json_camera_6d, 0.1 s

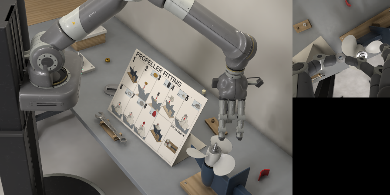R 273 60 1579, -5 78 63, 2 63 -78, 18, tips 0 -23 158, 30 101 173, 0 18 160, -30 108 170. Base. Camera 1308, 5 -78 -62
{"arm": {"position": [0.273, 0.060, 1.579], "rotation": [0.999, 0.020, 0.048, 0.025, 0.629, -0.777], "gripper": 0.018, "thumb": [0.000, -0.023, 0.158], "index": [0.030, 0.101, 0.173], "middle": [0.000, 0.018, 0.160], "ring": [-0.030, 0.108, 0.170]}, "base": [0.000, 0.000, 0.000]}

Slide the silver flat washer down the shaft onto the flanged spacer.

{"arm": {"position": [0.253, 0.095, 1.552], "rotation": [0.994, 0.098, -0.047, -0.098, 0.619, -0.780], "gripper": 0.003, "thumb": [0.000, -0.021, 0.156], "index": [0.030, 0.100, 0.174], "middle": [0.000, 0.014, 0.158], "ring": [-0.030, 0.108, 0.170]}, "base": [0.000, 0.000, 0.000]}
